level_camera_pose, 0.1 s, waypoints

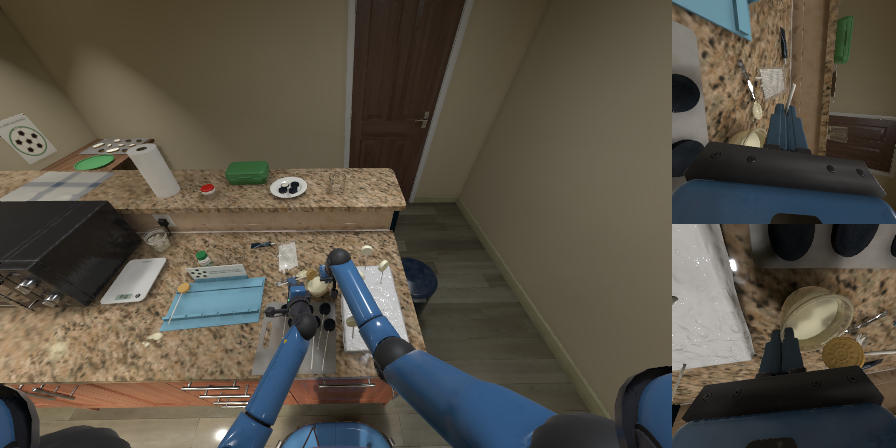R -33 795 506, -19 94 27, -96 -12 -24, 5. L -166 729 453, -34 36 87, 15 -89 43, 3. Base. Camera 1775, 0 69 72, 100 0 0
R492699377481594527404488476005 L459682363466536587515411543003 B500500500

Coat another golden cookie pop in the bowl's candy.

R491697377486595527403493476000 L458682363465537586514411543006 B500499500
